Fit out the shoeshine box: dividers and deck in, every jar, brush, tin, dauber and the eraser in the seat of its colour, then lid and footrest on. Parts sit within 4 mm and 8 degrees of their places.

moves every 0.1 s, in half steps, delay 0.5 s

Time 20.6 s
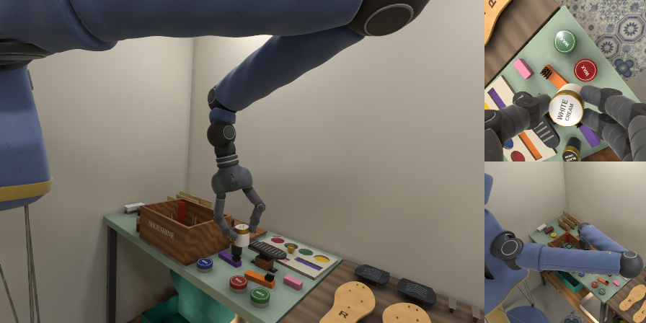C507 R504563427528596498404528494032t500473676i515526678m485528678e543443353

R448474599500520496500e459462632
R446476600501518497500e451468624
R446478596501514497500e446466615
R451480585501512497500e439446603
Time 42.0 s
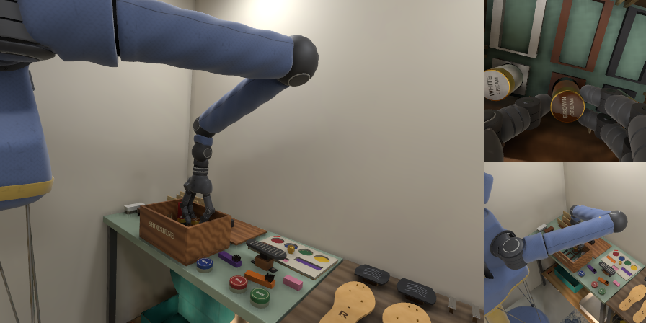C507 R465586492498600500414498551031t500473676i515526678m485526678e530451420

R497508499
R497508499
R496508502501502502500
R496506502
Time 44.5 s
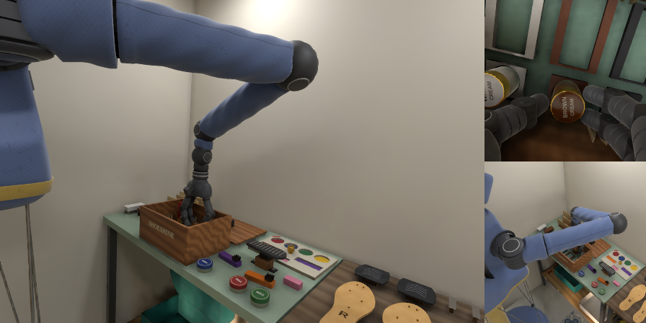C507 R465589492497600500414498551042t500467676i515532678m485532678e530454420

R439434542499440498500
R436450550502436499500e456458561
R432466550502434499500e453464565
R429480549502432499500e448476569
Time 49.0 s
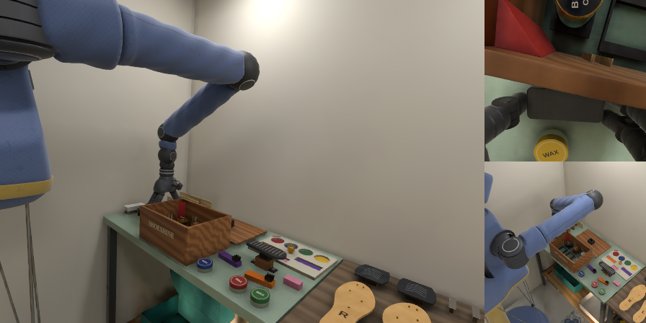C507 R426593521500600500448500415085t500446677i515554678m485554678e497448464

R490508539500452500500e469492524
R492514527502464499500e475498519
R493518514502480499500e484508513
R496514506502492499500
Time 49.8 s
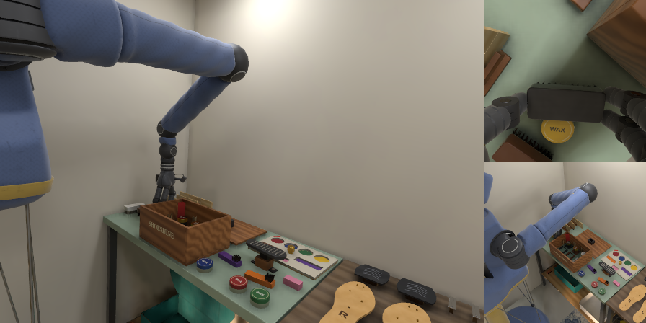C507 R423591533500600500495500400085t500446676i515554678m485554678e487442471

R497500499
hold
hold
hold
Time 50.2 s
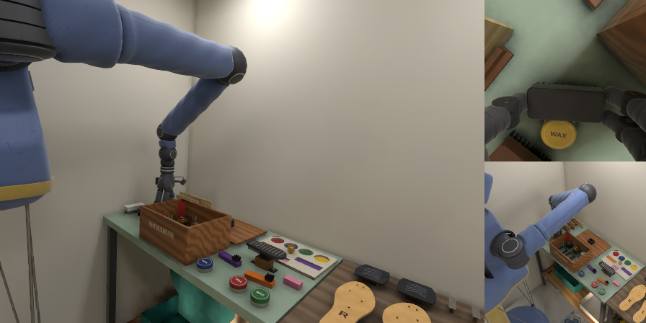C507 R423594533500600500497500400085t500446676i515554678m485554678e486444472

hold
Rt500508500i500494500m500493500
Rt500503500i500498500m500498500
Rt500499500i500501500m500501500
Rt500498500i500502500m500502500
Rt500497500i500503500m500503500
Rt500496500i500504500m500504500
Rt500496500
Ri500502500m500502500
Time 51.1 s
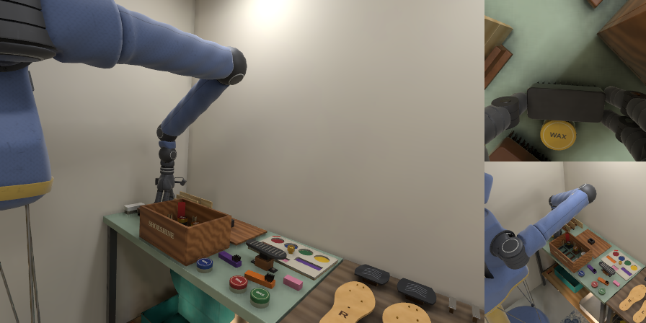C507 R423594533500600500497500400086t500446677i515555678m485554678e486444472

R497496499
R497486499
R497470499500498500500
R498446501501490502500
R498426501500476504500
R498410501500456506500e507428480
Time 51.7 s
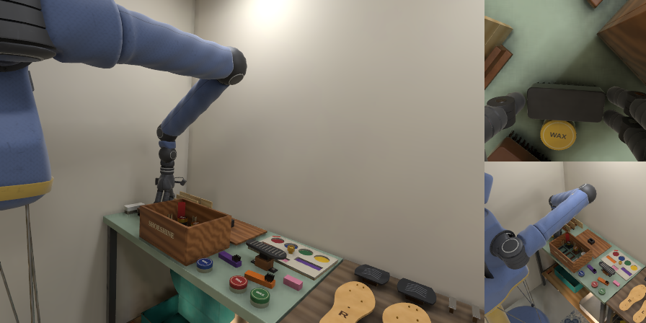C507 R423594533500600500497500400096t500440677i515559678m485559678e486444472

R497406499501440508500t500505500i500496500m500496500e503420477
R498408501503432507500t500513500i500488500m500488500e506420472
R497414499504428509500t500512500i500488500m500488500e507430469
R500420500505430511500t500510500i500488500m500488500e507434469
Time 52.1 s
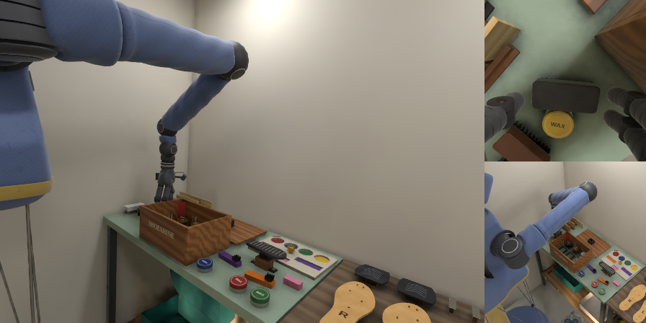C507 R423584533499600500505500400096t500440677i515559678m485559678e488437469

R500436500506432510500t500511500i500488500m500488500e506450474
R500486500508434510500t500501500i500499500m500499500e505482487
R499540498508434510500t500505499i500496499m500496499e504520505
R500574500510432509500t500501500i500499500m500499500e508548514
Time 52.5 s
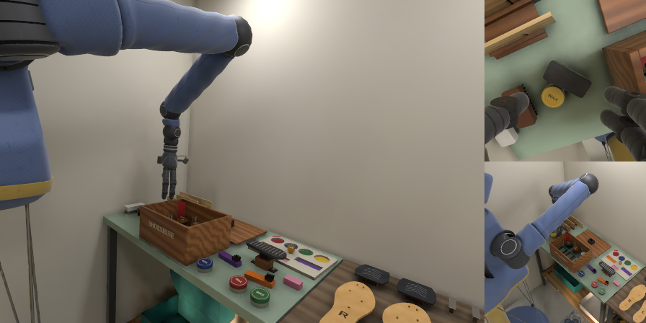C507 R423567533494600501545504411082t500448677i515552678m485552678e489423465

R500584500512432508500t500505500i500496500m500496500e522578512
R499582498512442508500t500503500e523580510
R501572497509454507500e522576506
R500550496506470504500t500506499i500495499m500495499e519566503
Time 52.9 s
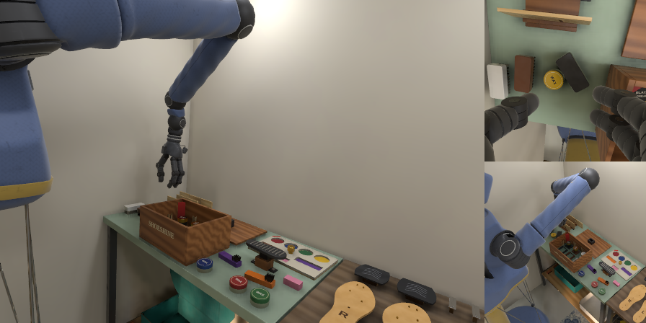C507 R423562533485599501585513449064t500456677i515543678m485543678e490413460

R498534496504486500500t500501500i500499500m500499500e517554499
R497514499t500505500i500496500m500496500
R496502500502498499500t500498501i500500501m500500501
hold
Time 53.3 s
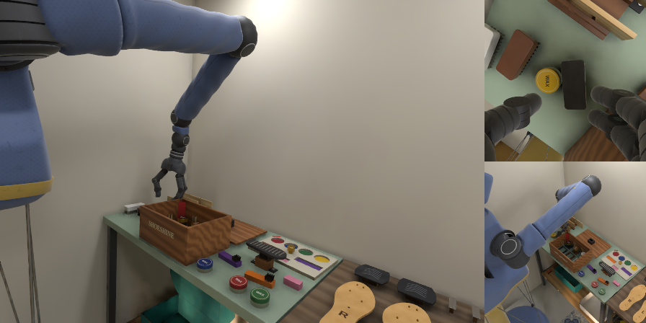C507 R424579533479598500597521490056t500461676i515539678m485539678e493427462

R497498499500500500500i500501500m500501500
hold
R498498501
R498502501
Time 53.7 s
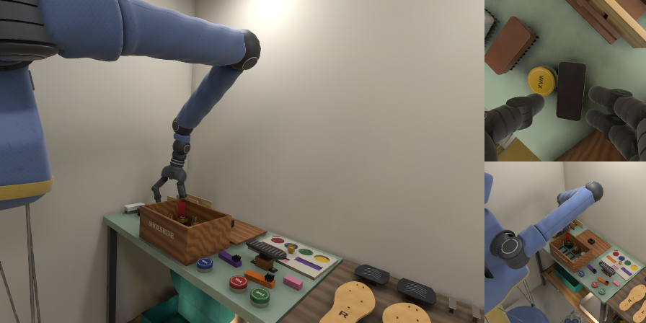C507 R424583533479598501598521497049t500465676i515536678m485536678e496433462

R496510500
R496522500
R497534499500502500500
R499536498
R499530498
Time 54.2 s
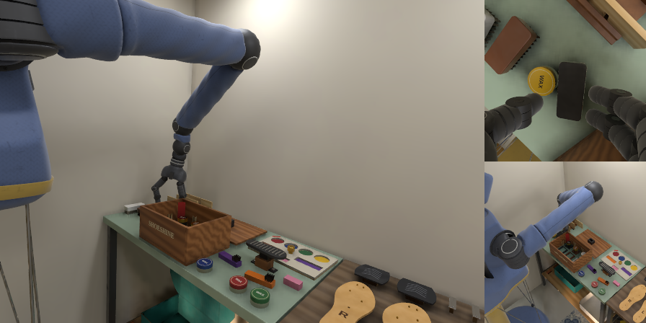C507 R424583533479598501598521497052t500462677i515537678m485537678e496433462

R497522499
R497516499
R497510499
R497504499
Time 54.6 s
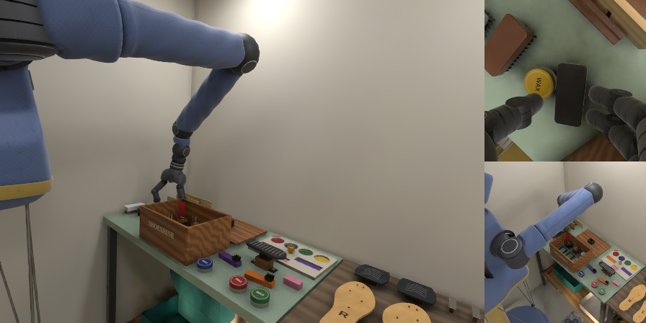C507 R424588533478598500598522497052t500462677i515537678m485537678e495437463

hold
Rt500505500i500496500m500496500
Rt500513500i500488500m500488500
Ri500488500m500488500
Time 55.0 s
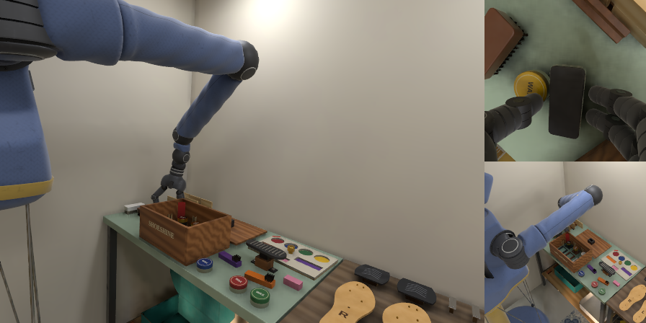C507 R424594533478598501598522496052t500462677i515537678m485537678e495442464

R498498501t500503499i500498500m500498500
Rt500504498i500499499m500498499
Rt500508497i500496498m500496498
Rt500509497i500494498m500494498
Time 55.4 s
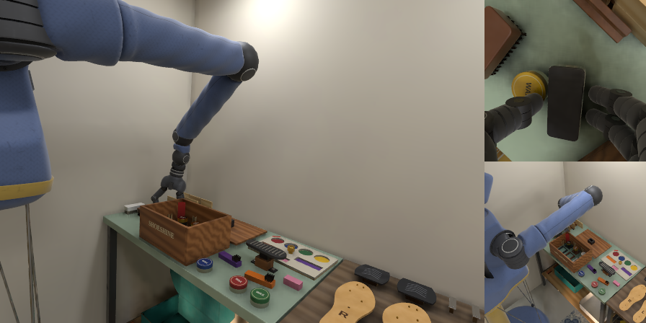C507 R424595533478598501598522496048t500464677i515535678m485535678e495442464

Rt500510497i500492498m500492498
hold
hold
R497486499i500492498m500492498
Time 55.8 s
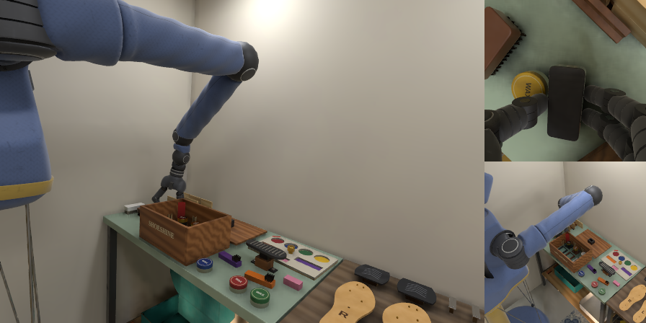C507 R424595533478598501598522496038t500470677i515531678m485531678e495442464

R497470499
R497446499
R498422496
R500398489501508502500
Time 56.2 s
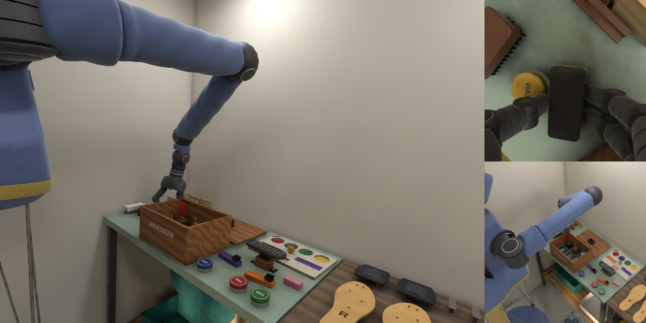C507 R424595533478598501598522496037t500471676i515530678m485530678e495442464

R500386478502516504500e531432450
R508388458502524504500
R512398439502530504500
R517424415502534506500
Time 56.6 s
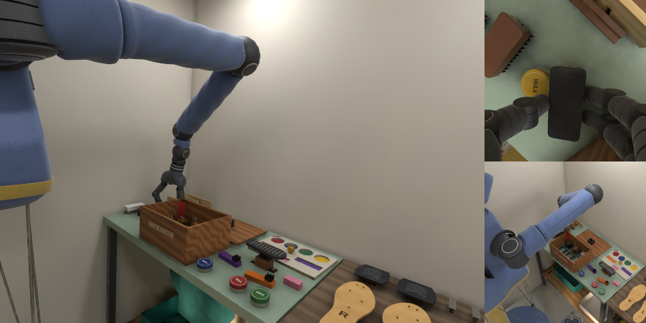C507 R424587533478598501598522496037t500471676i515530678m485530678e496438463

R521448398503534507500
R525478388504536509500e581506382
R525502388502536510500e575522387
R520534401502532510500e566546404
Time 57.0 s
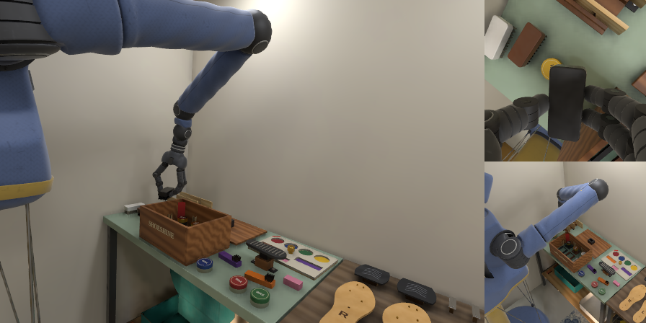C507 R425564526477597506596524484037t500471676i515530678m485530678e503423452

R515558420502528510500e555566423
R511586448501526508500e543586452
R504604468501522508500e531596474
R500602485500516506500e524604484
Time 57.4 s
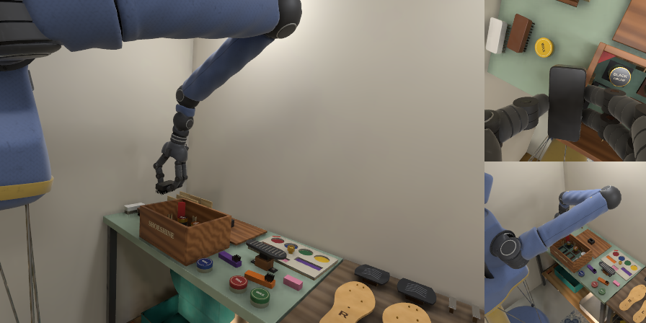C507 R431555505475595515587529460037t500471676i515530678m485530678e518419429

R500586494499510503500e522608480
R498560496500504500500e515584483
R497536497
R498512501
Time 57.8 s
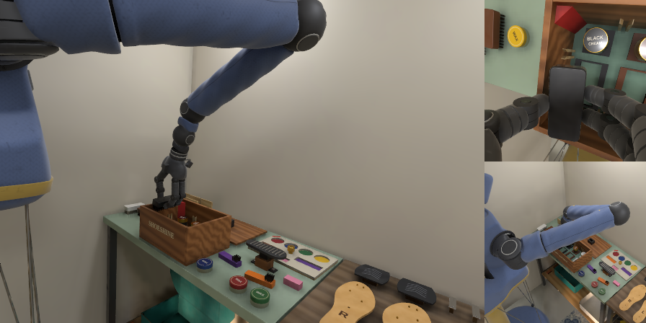C507 R434573490472593523573536443037t500471676i515530678m485530678e531437413

hold
hold
R497498499
R497502499501500497500
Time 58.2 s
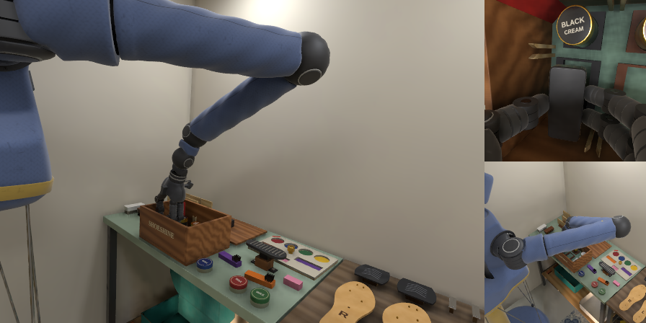C507 R434587489471593524570537439037t500471676i515530678m485530678e534453411

R496506502500502496500
R496508502
R498508501
R497508499
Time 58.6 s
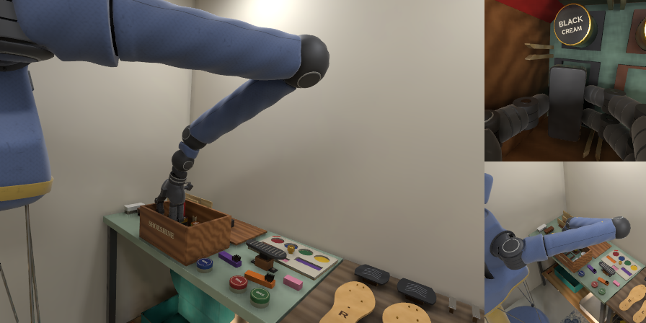C507 R434588489471593524570537439037t500471676i515530678m485530678e534454411

R497508499
R497496499
hold
hold
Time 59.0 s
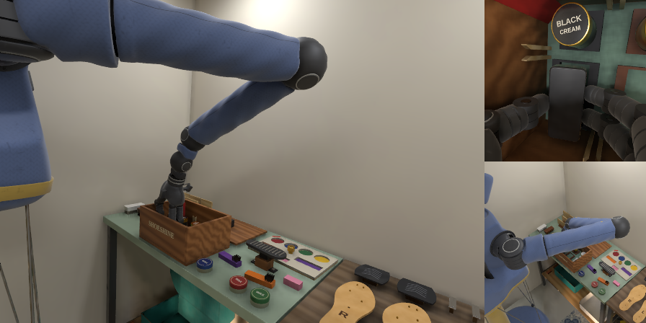C507 R434589489473593525570536439037t500471676i515530678m485530678e533454413

Rt500508498m500491498
hold
hold
R496498502
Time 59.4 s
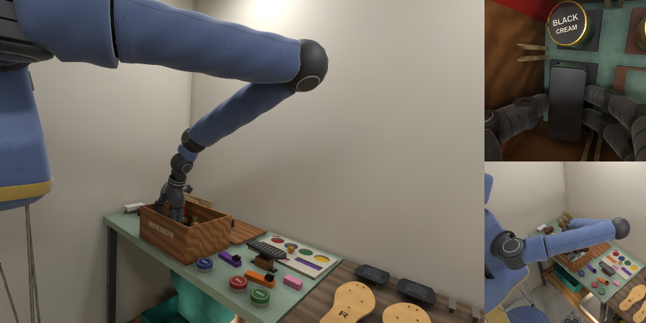C507 R434590489473593525570537439037t500471676i515530678m485530678e533456412

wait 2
R496502500
R496506500
R497498499
hold
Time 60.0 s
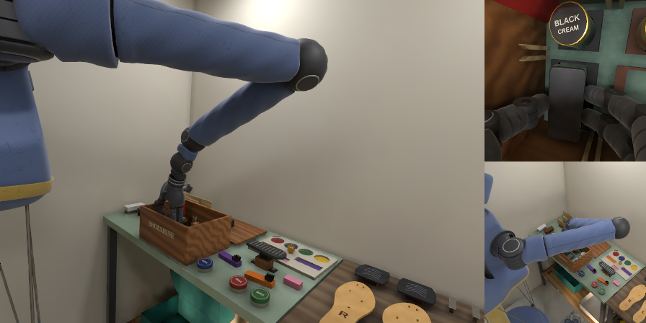C507 R434590489473593525570537439037t500471676i515530678m485530678e533455413

hold
hold
hold
hold
R496494502499500498500
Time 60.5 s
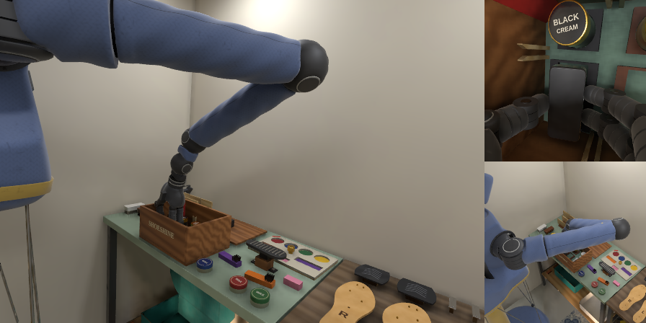C507 R434590489473593525570537439037t500471676i515530678m485530678e533456412

R496490500500500496500
R496486500
R496488500501500497500
R498492501
hold
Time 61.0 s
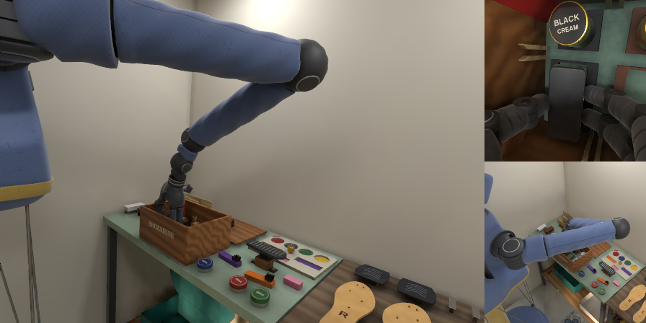C507 R434590489473593525570537439037t500471676i515530678m485530678e533456412

hold
hold
R497498499
R497502499
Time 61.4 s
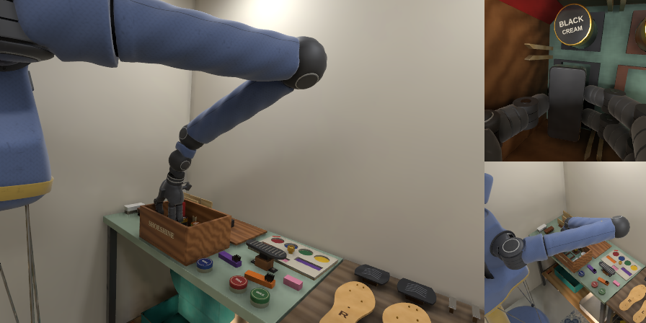C507 R434588489475593525571536439037t500471676i515530678m485530678e533454413

R497504499
R497506499
R497508499
R497510499
R497496499
hold
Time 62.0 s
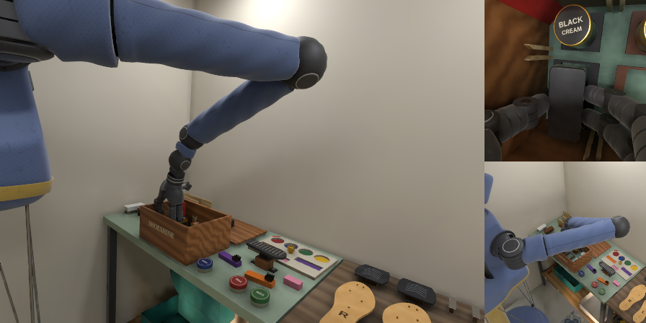C507 R434588489475593525571536439037t500471676i515530678m485530678e533454413

hold
hold
hold
hold
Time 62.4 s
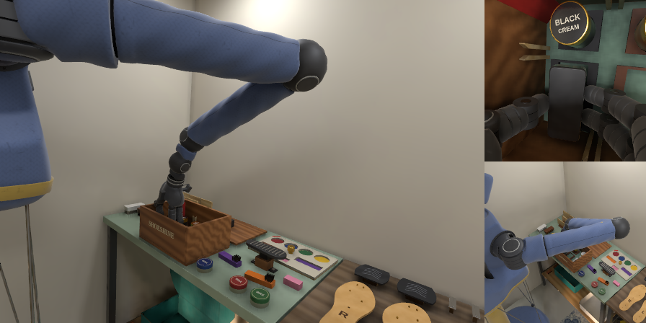C507 R434590489475593526571536439037t500471676i515530678m485530678e533456413

R498498501
hold
hold
R497500499
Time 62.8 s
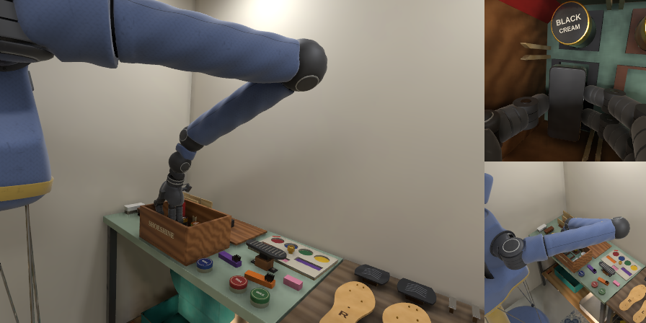C507 R434589489475593526571536439037t500471676i515530678m485530678e533455413

hold
R497504499
R496508502
hold
R496494500
hold
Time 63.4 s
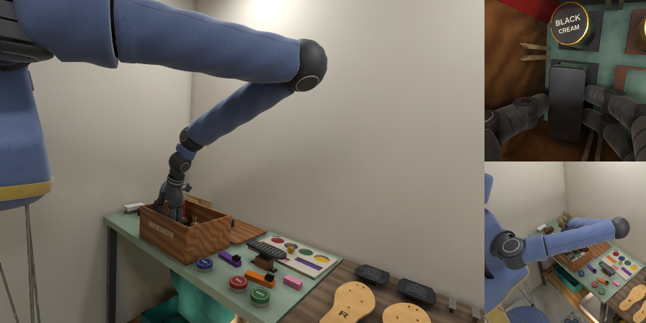C507 R434590489475593526571536439037t500471676i515530678m485530678e533456413

hold
hold
hold
hold
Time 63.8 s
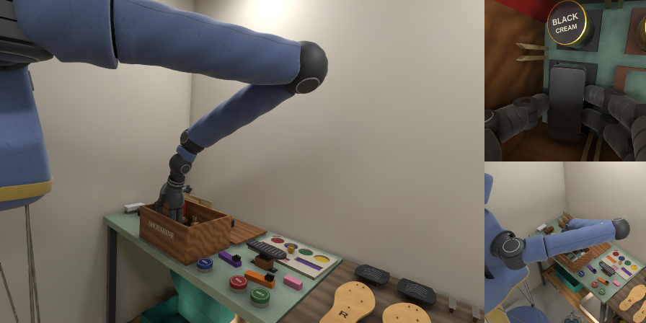C507 R434591489474593526571536439037t500471676i515530678m485530678e533456413

Rt500504499i500496499m500495499
Rt500501500i500499500m500499500
Rt500498500i500502500m500502500
Rt500497500i500503500m500503500
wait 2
R496498502t500498500i500499500
Ri500499500
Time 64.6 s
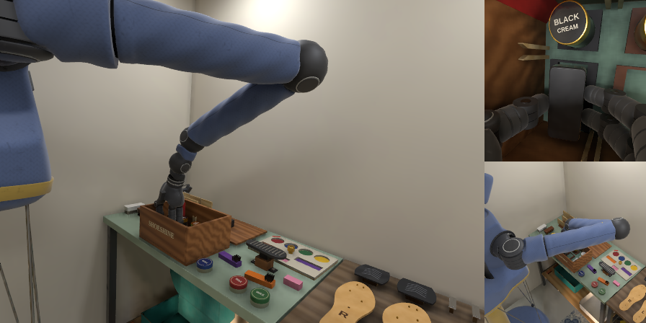C507 R434590489474593526571536439038t500470677i515531678m485531678e533456413

R498492501t500489500i500506500m500507500
R499482498t500478499i500516500m500515500
R501462497497502499500t500467498i500523500m500522500
R503438497498504501500t500464497i500522500m500522500
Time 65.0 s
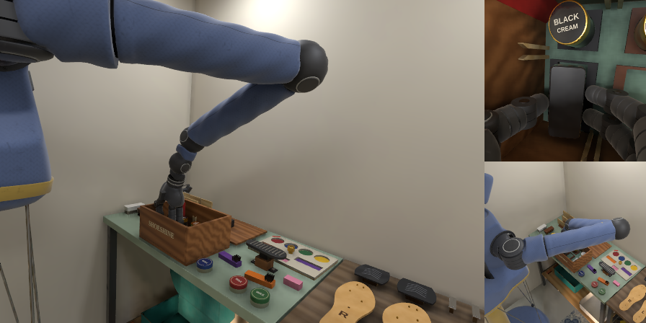C507 R434590489474593526571536439042t500469677i515533678m485533678e533456412

R497414503496512502500t500467497e501438487
R487394512491522504500t500469497e492422501
R473392528487530505500t500471496i500503500e481422523
R462412544486534503500t500487498e473438546
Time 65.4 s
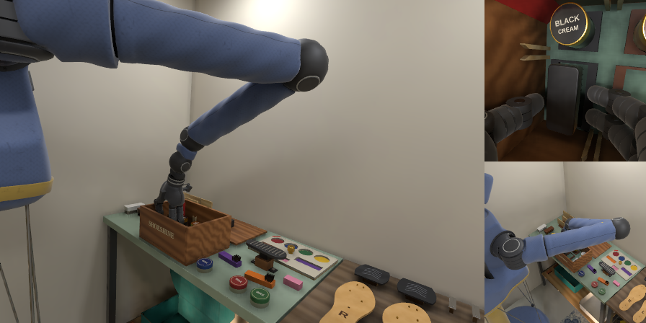C507 R435589489474593526571536439056t500460677i515538678m485539678e533455412

R452442557485538506500t500511503e463460567
R440470570483544507500t500517504e453482591
R430492578483548507500t500514503e439500609
R428508583483552507500e433514612
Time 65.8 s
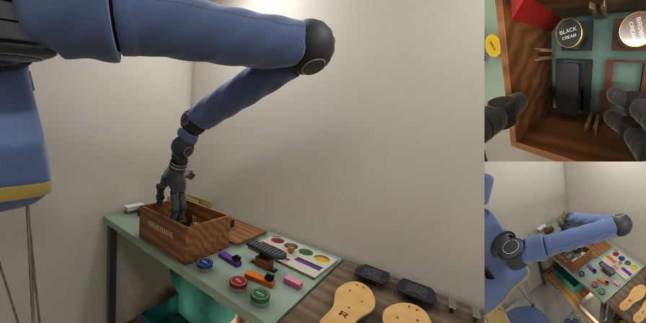C507 R435570489475594525562535430111t500427675i515560678m485560678e532439412

R428518582485554506500e431526606
R429524579485554506500e434534596
R431530578485554506500e431538591
R431534578486554503500e430546587
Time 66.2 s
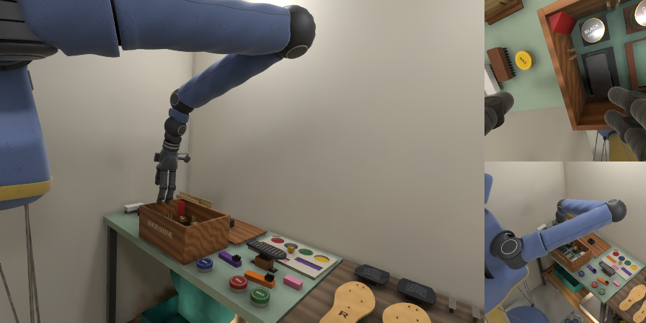C507 R424560502478595521537528411105t500433676i515561678m485561678e521434431

R431536578488552503500e426550582
R431538578488552503500e421554580
R431540578488548503500e416554575
R429540579490544502500e414554570
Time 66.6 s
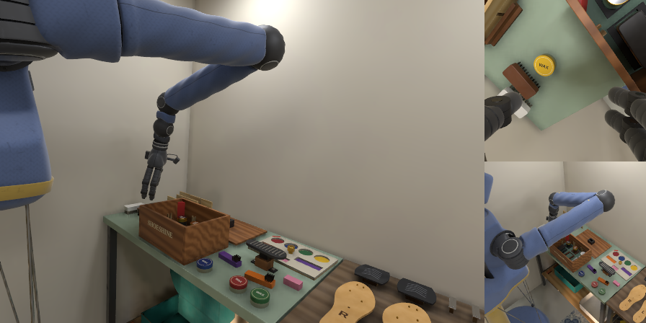C507 R410565520481597517498517401101t500437677i515561678m485561678e506439453

R434542570494538500500e417556560
R443532562496530500500e429542549
R456526546497520499500
R470516532500510500500
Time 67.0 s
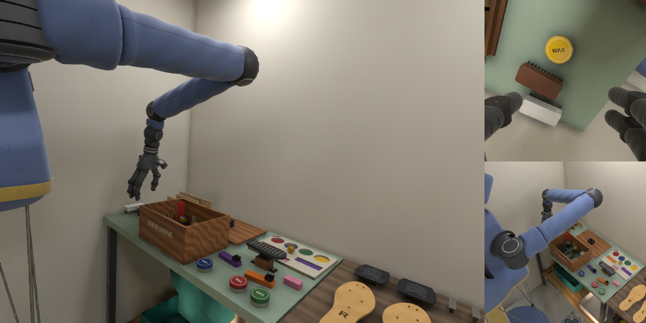C507 R397572534484598513465507407101t500437677i515561678m485561678e494447466

R483510516
R496500506502502499500
hold
R499498498
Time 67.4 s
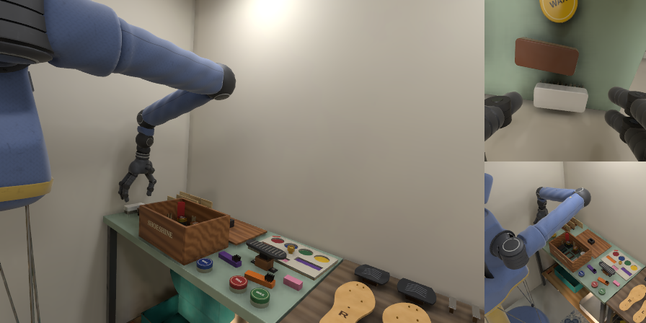C507 R384581550486598510440500420101t500437677i515561678m485561678e476457479

hold
R497498499
hold
hold
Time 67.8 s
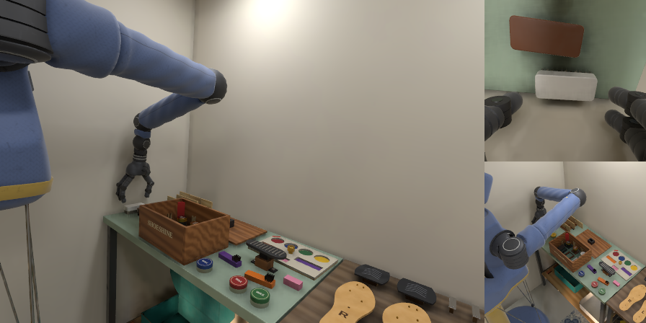C507 R380583555487599510436500423101t500437677i515561678m485561678e471460483

R499498498
hold
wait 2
R497506499
R497516499
